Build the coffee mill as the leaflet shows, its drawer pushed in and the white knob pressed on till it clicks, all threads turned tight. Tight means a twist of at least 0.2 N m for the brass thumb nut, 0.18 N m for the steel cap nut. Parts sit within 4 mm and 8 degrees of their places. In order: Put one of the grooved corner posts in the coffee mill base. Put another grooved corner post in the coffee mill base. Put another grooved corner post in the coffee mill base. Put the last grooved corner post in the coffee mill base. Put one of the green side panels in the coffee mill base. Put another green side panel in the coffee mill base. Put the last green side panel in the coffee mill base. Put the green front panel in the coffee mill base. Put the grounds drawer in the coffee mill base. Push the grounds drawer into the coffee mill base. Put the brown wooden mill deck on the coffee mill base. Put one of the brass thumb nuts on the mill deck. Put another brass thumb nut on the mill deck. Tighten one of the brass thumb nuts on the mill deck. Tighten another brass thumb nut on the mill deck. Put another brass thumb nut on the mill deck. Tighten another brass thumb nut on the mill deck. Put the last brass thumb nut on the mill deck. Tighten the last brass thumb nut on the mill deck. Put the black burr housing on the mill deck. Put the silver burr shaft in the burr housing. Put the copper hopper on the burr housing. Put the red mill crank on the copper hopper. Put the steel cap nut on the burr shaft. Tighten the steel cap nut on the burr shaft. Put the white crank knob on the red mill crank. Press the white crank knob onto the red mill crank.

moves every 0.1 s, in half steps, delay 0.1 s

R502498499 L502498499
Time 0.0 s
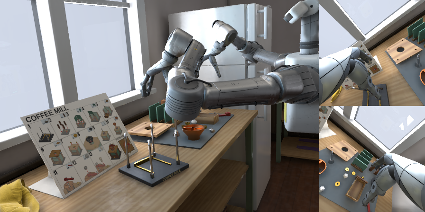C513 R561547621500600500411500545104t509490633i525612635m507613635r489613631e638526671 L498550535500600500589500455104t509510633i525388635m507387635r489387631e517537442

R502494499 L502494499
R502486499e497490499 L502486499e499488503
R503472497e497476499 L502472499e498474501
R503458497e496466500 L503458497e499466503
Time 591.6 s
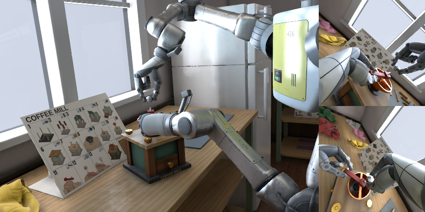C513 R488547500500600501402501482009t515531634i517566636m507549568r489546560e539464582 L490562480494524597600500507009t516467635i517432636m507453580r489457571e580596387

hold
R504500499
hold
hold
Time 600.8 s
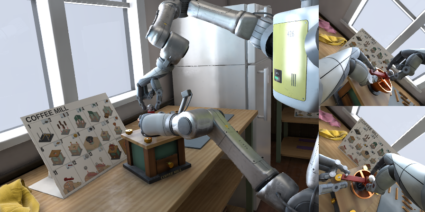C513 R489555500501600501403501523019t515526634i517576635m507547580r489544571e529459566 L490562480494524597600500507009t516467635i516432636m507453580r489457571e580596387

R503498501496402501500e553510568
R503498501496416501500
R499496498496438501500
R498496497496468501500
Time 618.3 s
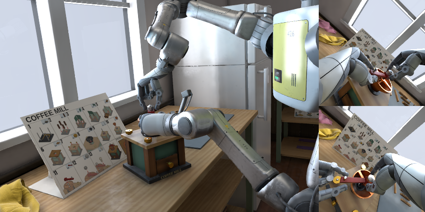C513 R489555500501600501406500534019t515526634i516576635m507547580r489543571e527460565 L490562480494524597600500507009t516467635i516432636m507453580r489457571e580596387

R504498499497392499500
R501496502496418501500e545510557
R500496500496460501500
hold
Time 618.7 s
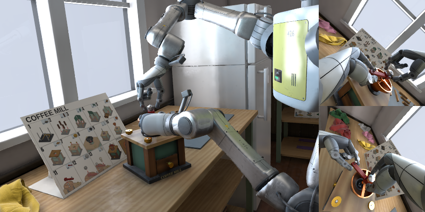C513 R490555500500600502408501460019t515526634i516576635m507547580r489543571e539461581 L490562481494524597600500507009t516467635i516432636m507453580r489457571e580596387

hold
hold
hold
hold
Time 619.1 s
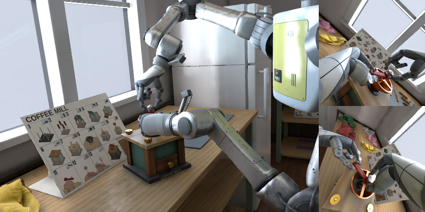C513 R489554500500600500410500456019t515526634i516576635m507547580r489543571e540462582 L490562480494524597600500507009t516467635i516432636m507453580r489457571e580596387

R501500502
hold
hold
hold
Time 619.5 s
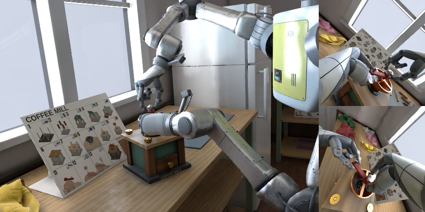C513 R489555501500600500410500456019t515526634i516576635m507547580r489543571e540462582 L490562481494524597600500507009t516467635i516432636m507453580r489457571e580596387

Rt500502500i500497500
Rt501504500i500495500
Ri500495500
Rt500503501i500495500
Rt500503501i500495500
Rt500503500i500494500
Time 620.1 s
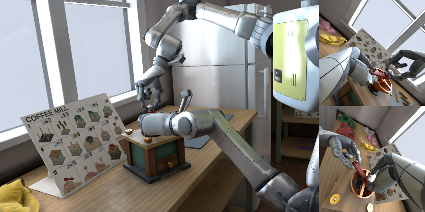C513 R489555501500600500410500456012t515530634i516571636m507547580r489543571e540462582 L490562481494524597600500507009t516467635i516432636m507453580r489457571e580596387

Rt501506500i500499500
Rt501506498i501494498
Rt501511497i502489496m500500497r500500497
Rt501514496i502483495
R503500498500524500500t501514496i502485496m500500496r500500497e486508490
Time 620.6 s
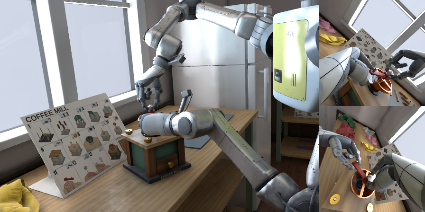C513 R489555501500600500410500456009t516532634i517568635m507547579r489543570e540462582 L490562480494524597600500507009t516467635i516432636m507453580r489457571e580596387

R503498498502570499500t501515496m500500497r500500497
R502498499503602501500t501515495m500500497r500500497
R502498496502612503500t501515496i502485495m500500497r500500497
R502498496502614503500t501515496m500500497r500501497e432500399
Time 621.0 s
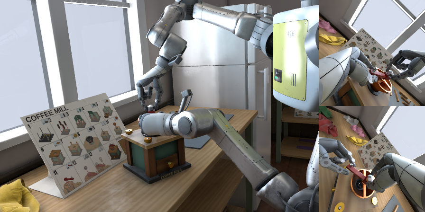C513 R489555501501600500400501498008t516533634i517568636m507547575r489543566e534462576 L490562481494524597600500507009t516467635i516432636m507453580r489457571e580596387

R502498499503614501500t501515496m500500497r500501497
R502498499503614501500t501515496m500500497r500501497
R503498498503614501500t501515496i502486496m500500497r500501498e454524417
R503498498502614499500t501515496m500500497 Li500500499
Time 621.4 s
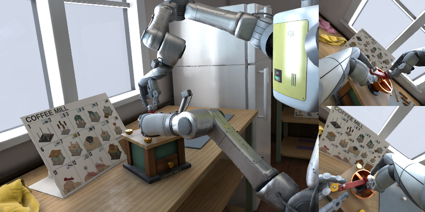C513 R489555501500600499432501573009t516532634i517567635m507548571r489544562e522464557 L490562480494524597600500507009t516467635i516432636m507453580r489457571e580596387

R503498498502614499500t501515495m500501498r500502499e471530445
R502498499502612499500t501515495e478518450
R502498499502612499500t501515495m500501499e486508461
R502496499500614500500t501515496 Li500500501
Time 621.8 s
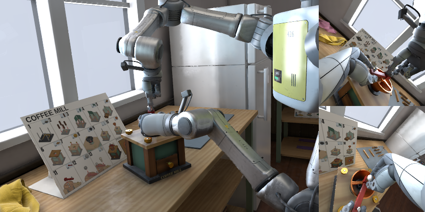C513 R489555501500600500509500600009t516532634i516567636m507548568r489546561e516468545 L490562480494524597600500507009t516467635i517431635m507453580r489457571e580596387

R500496500500614500500t501515496
R501498502500614500500t501515496
R501498502500614500500t501515496e502534539
R501498502500588500500t501515496
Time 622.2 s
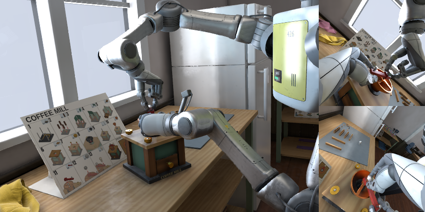C513 R489555500500600500580500560009t516532634i516567636m507549568r489547560e514474546 L490562480494524597600500507010t516467635i516430636m507453580r489457571e580596387

R501496502500544500500t501515496
R502496499t501515496 Li499502499
Rt501515496
Rt501515496 Li500503499
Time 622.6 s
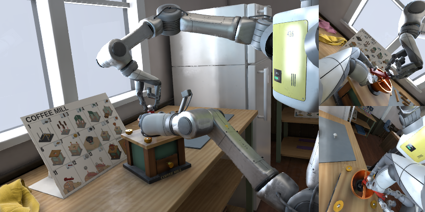C513 R489555501500600501597500524009t516532634i516567636m507549568r489547560e515477551 L490562480494524597600500507010t516467635i516430636m507453580r489457571e580596387

Rt501515496
Rt501515496 Li500503499
Rt501515496
Rt501515496 Li500503499
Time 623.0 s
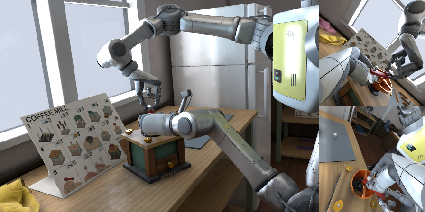C513 R489555501500600501597500525010t516532634i516567636m507549568r489547560e515477551 L490562480494524597600500507009t516467635i516431635m507453580r489457571e580596387

Rt501515496
Rt501515496
R503496501t501515496
Rt501511497i502489497 Li500503500
Rt500504499i500496499
R502498499500498500500t500499500i500501500
R502498499500488500500
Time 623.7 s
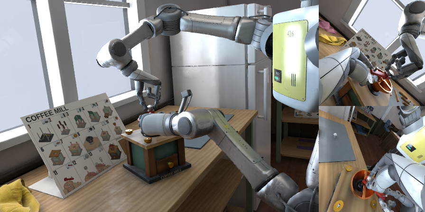C513 R489555501500600501597500525011t515532634i516568636m507549568r489547560e515477551 L490562480494524597600500507009t516467635i516432636m507453580r489457571e580596387

R502498499500472500500t500499500
R502498499498436501500t500499500i500500499 Li500499500
R503498498498402501500t500497500i500502500e494472456 Li500498500
R503498498500386500500t499494500i499507500m500499503r500499503
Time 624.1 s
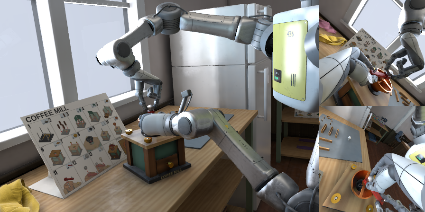C513 R489555501500600499583501556013t515530635i516570636m507549568r489547560e514476548 L490562481494524597600500507008t516467635i517433635m507453580r489457571e580596387

R503496498503388501500t499495500i499507500m500499505r500499506
R504496499503428501500t500498500i500504500m500499508r500499506
R503498501502474499500i500500499m500498506r500499506
R500500500500496500500m500499505r500498505
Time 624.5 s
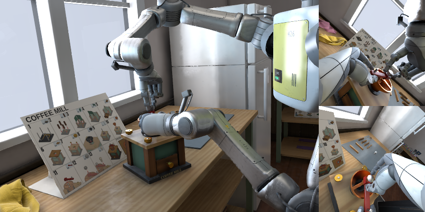C513 R489554501500600500533500594020t514525634i516577636m507547574r489545567e515469543 L490562480494524597600500507009t516467635i517432635m507453580r489457571e580596387

R500500500i500499500m500499504
Rt500503500m500501504r500499502
Rt501506500i500496500
Rt501506500i500494500
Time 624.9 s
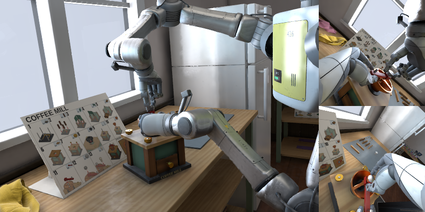C513 R489555501500600500533500595018t515527635i516576636m507547579r489543571e515468543 L490562480494524597600500507009t516467635i517432635m507453580r489457571e580596387

Rt501505500
Rt501504500i500495500
Rt500500499i500494500
Rt500501500i500499500
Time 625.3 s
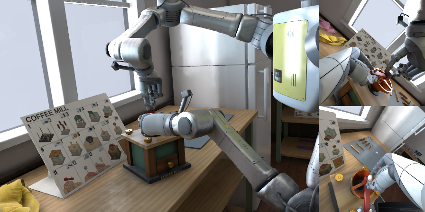C513 R489555501500600500533500595010t515532635i516570636m507547580r490543571e515468543 L490562480494524597600500507009t516467635i517432635m507453580r489457571e580596387

Rt502517495i503485495m500500498r500500499
Rt504534487i506471487m500500496r500500497
Rt506543479i508461479
R503498501500504500500t505542479m500500497r500500497
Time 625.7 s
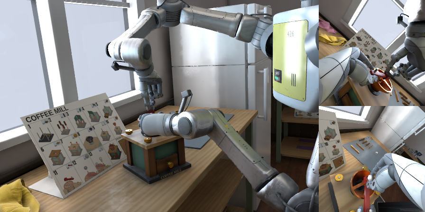C513 R489555501500600500533500595007t516534634i516567635m507547577r490543569e515469543 L490562480494524597600500507009t516467635i517432635m507453580r489457571e580596387

R504498499500528500500t505542479m500500497r500500497
R504498499500554500500t505541479i508461479m500500497r500500497
R503498501500566500500t505541479m500500497r500500497
R503498501500570500500t505541480m500500497r500501497
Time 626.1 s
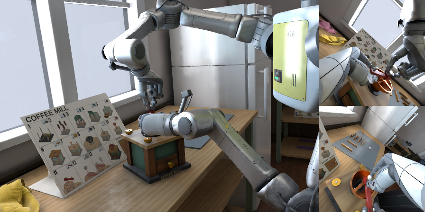C513 R489555501500600500556500583007t516535634i517568635m507548574r490543565e514471543 L490562480494524597600500507010t516467635i517430636m507453580r489457571e580596387

R503498501500570500500t505541480m500500497r500501497e498520516
R503498501500564500500t505541480m500500497r500501497
R503498501500540500500t505541480m500500497 Li500503499
R503498501498516501500t505541480m500501497r500501499 Li500505499
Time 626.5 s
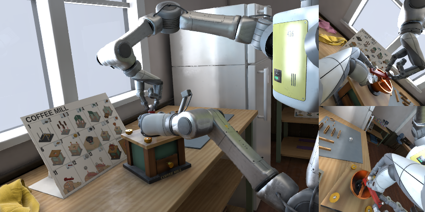C513 R490555501501600501588499548007t516535634i518568635m507548570r489545562e514475547 L490562480494524597600500507011t516467635i516428636m507453580r489457571e580596387

Rt505541480r499502499
Rt505541480 Li500506499
Rt505541479
R500498500500504500500t506541479 Li501507499
R502498499500508500500t506541480
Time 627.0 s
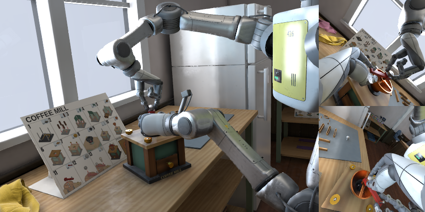C513 R490555501500600500589500546007t516535634i518568635m507549568r489547560e514475548 L490562480493524597600500507010t516467635i516429636m507453580r489457571e580596387

R503498501501510502500t506541480 Li501507498
R503498501501510502500t506541480
R502498499500516500500t506541480 Li500507498
R502498499500524500500t506541479
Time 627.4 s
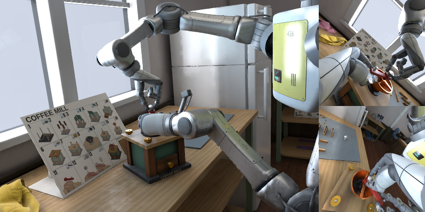C513 R490555501500600500591500541007t516534634i518568635m507549568r489547560e515475549 L490562480493524597600500507009t516467635i516431635m507453580r489457571e580596387

R503498501500518500500t506541480
Rt506541480
Rt506541479
Rt506541479 Li501507499
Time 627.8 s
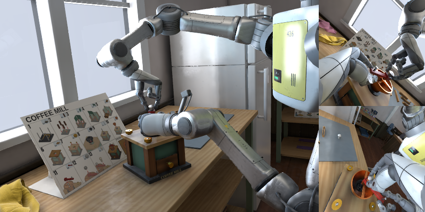C513 R490555501501600501595499532007t516534634i518568635m507549568r489547560e515476550 L490562480493524597600500507009t516467635i516431635m507453580r489457571e580596387

R502498499498498501500t506539481i506463481 L504496495t500501500i501506499
R502498499498482501500t505536483i505465483 L502492477t499505500i500502499
R503498501500466500500t505534485i505468485 L497486452i500501498
R502498499500464500500t505532486i505469486 L483476425i500500498
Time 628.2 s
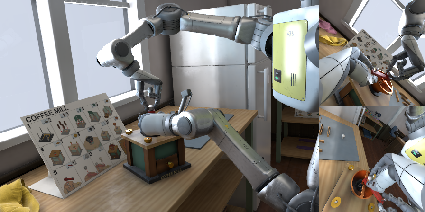C513 R490555501500600500591500541007t516534634i518568635m507549568r489547560e515476549 L490561477494524597600500507012t515470635i516431635m507453580r489457571e580595385

R502498496500470500500t505531487i505471487 L468468413i500497500
R502498499501482502500t504530488i505471488 L452460417i500495501
R503498501501490502500t504529488i505472488 L440456425i500495501
R503496501500490500500t504529488 L435454428
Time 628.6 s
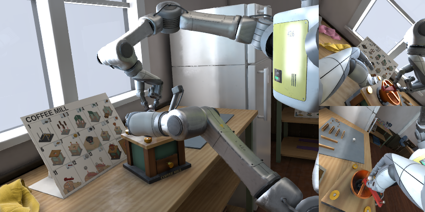C513 R489555501500600500582500557007t516534634i518568635m507549568r489547560e514475547 L481554460494524597600500506015t515472635i517429635m507453580r489457571e574589370

R503494501500484500500t505528489 L436454432
R502494499500466500500t505528489 L446460445
R502496499500446500500t505528489 L462470458
R503496501500424500500e503472479 L483484478
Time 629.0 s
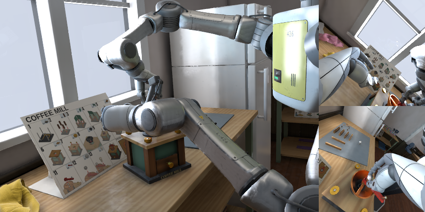C513 R489555500501600500569500572007t516535634i522568636m507549568r489547560e514474545 L468545447494524597600500506016t515472635i517426635m507453580r489457571e564576356

R503496501500406500500
R503494501500398500500
R503496501498396501500 L502498503
R501496502498398501500t507528489e521464520
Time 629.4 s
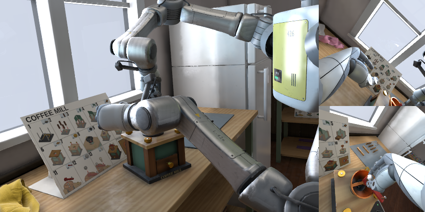C513 R489554500501600500506500600007t516535634i522568636m507549568r489547560e516467543 L467544445494524597600500506017t515472635i517426635m507453580r489457571e562574354

R501496502500398500500t507528489
R503496501500398500500t508528489 L503498501
R503496501498400501500t508528489
R504496502498414501500t508528489
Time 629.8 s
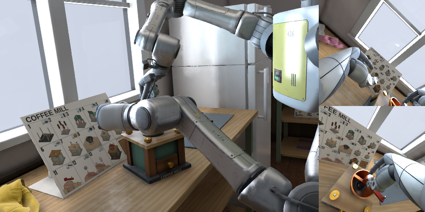C513 R489554500501600500435500576007t516535634i522568636m507549568r489547560e521460550 L466544445494524597600500507017t515472635i517426635m507453580r489457571e562574354

R504496502500434500500t509528489e529490550
R503500501500450500500t509528489
R502500499498464501500t510528489
R503500501498482501500t510528489
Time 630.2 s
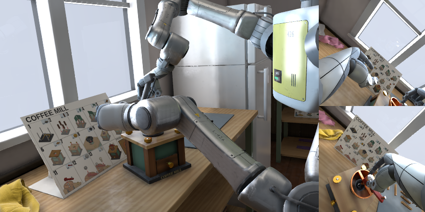C513 R489555500500600501407500538007t516535634i522568636m507549568r489547560e527458561 L467544445494524597600500507017t515472635i517426635m507453580r489457571e562574354

Rt510528489
Rt511528489
Rt511528489
Rt512528489
Rt512528489
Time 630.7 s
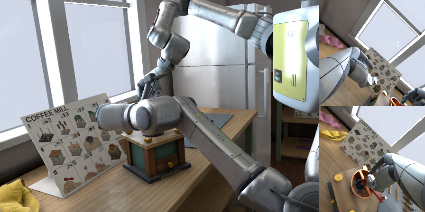C513 R489555500500600500406500533007t516535634i522568636m507549568r489547560e528458564 L467544445494524597600500507017t515472635i517426635m507453580r489457571e562574354

Rt512528489 L504498502
Rt513528489 L503500505
Rt513528489
Rt513528489
Rt514528488
Rt514528488
R503498501500506500500t514528488
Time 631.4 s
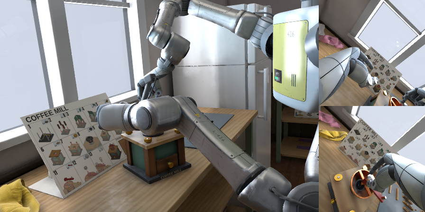C513 R489555500500600500406500533007t516535634i522568636m507549568r489547560e528458564 L467545445494524597600500507017t515472635i517426635m507453580r489457571e562574355

R506496501500520500500t514528489
R504494499500522500500t514528489
R503496498500514500500t514528489
R504496499500512500500t514528489
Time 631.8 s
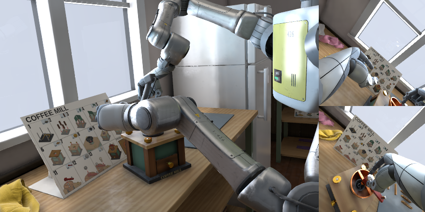C513 R489554501500600500410500543007t516535634i522568636m507549568r489547560e527458561 L467545445494524597600500507017t515472635i517426635m507453580r489457571e562574355

R506500501500522500500t514528489
R503500501500522500500t514528489
R502498499500512500500t514528488
Rt514528488
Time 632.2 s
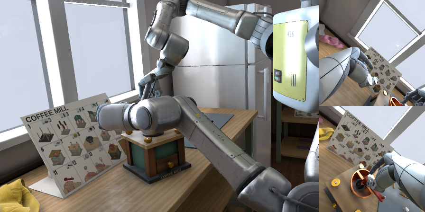C513 R490555500499600500416499555007t516535634i522568636m507549568r489547560e525459558 L467544445494524597600500507017t515472635i517426635m507453580r489457571e562574355

Rt514528489
Rt514528489
Rt514528489
Rt511522492i499477490
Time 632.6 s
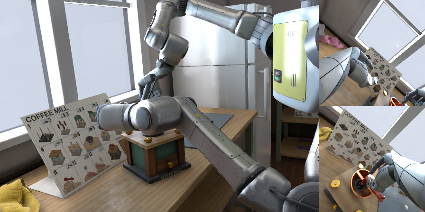C513 R490555500500600500417500556007t516535634i522568636m507549568r489547560e525459558 L467544445494524597600500507017t515472635i517426635m507453580r489457571e562574355

Rt504507498i499492498
Rt500499500i501500500
Ri501501500
hold
